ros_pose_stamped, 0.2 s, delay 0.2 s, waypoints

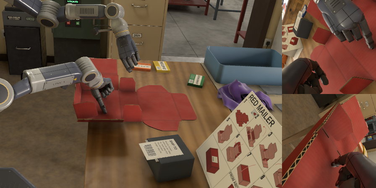R 566 -6 12, 39 0 -92, 2 100 1, 73, tips 14 -14 122, 15 106 123, 7 43 74, -10 41 66, -21 39 60. L 668 106 115, 39 18 -90, -6 98 17, 14, tips 17 -26 107, 17 -67 107, 7 -43 74, -10 -40 66, -21 -39 60. Base. Camera 549 -1104 675, 12 86 -49, 99 -9 9
right_pose: {position: {x: 0.5656, y: -0.0062, z: 0.0122}, orientation: {x: 0.011, y: 0.980, z: 0.003, w: 0.200}}
right_gripper: {position: 0.0734}
right_thumb: {thumb_x: 0.0138, thumb_y: -0.0138, thumb_z: 0.1221}
right_index: {index_x: 0.0154, index_y: 0.1062, index_z: 0.1233}
right_middle: {middle_x: 0.0065, middle_y: 0.0430, middle_z: 0.0744}
right_ring: {ring_x: -0.0097, ring_y: 0.0405, ring_z: 0.0661}
right_little: {little_x: -0.0215, little_y: 0.0393, little_z: 0.0599}
left_pose: {position: {x: 0.6683, y: 0.1056, z: 0.1151}, orientation: {x: -0.010, y: 0.975, z: 0.091, w: 0.203}}
left_gripper: {position: 0.0140}
left_thumb: {thumb_x: 0.0174, thumb_y: -0.0263, thumb_z: 0.1068}
left_index: {index_x: 0.0174, index_y: -0.0673, index_z: 0.1074}
left_middle: {middle_x: 0.0066, middle_y: -0.0434, middle_z: 0.0738}
left_ring: {ring_x: -0.0096, ring_y: -0.0402, ring_z: 0.0658}
left_little: {little_x: -0.0212, little_y: -0.0393, little_z: 0.0596}
base: {forward: 0.0000, left: 0.0000, turn_left: 0.000}

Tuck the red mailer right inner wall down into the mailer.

right_pose: {position: {x: 0.5648, y: -0.0074, z: -0.0035}, orientation: {x: 0.008, y: 0.982, z: 0.006, w: 0.191}}
right_gripper: {position: 0.0592}
right_thumb: {thumb_x: 0.0187, thumb_y: -0.0008, thumb_z: 0.1251}
right_index: {index_x: 0.0183, index_y: 0.0913, index_z: 0.1267}
right_middle: {middle_x: 0.0066, middle_y: 0.0430, middle_z: 0.0745}
right_ring: {ring_x: -0.0098, ring_y: 0.0406, ring_z: 0.0655}
right_little: {little_x: -0.0210, little_y: 0.0393, little_z: 0.0590}
left_pose: {position: {x: 0.6832, y: 0.1046, z: 0.0586}, orientation: {x: -0.006, y: 0.974, z: 0.096, w: 0.207}}
left_gripper: {position: 0.0145}
left_thumb: {thumb_x: 0.0173, thumb_y: -0.0263, thumb_z: 0.1068}
left_index: {index_x: 0.0173, index_y: -0.0672, index_z: 0.1074}
left_middle: {middle_x: 0.0066, middle_y: -0.0434, middle_z: 0.0740}
left_ring: {ring_x: -0.0099, ring_y: -0.0401, ring_z: 0.0656}
left_little: {little_x: -0.0210, little_y: -0.0393, little_z: 0.0596}
base: {forward: -0.0001, left: 0.0000, turn_left: 0.000}
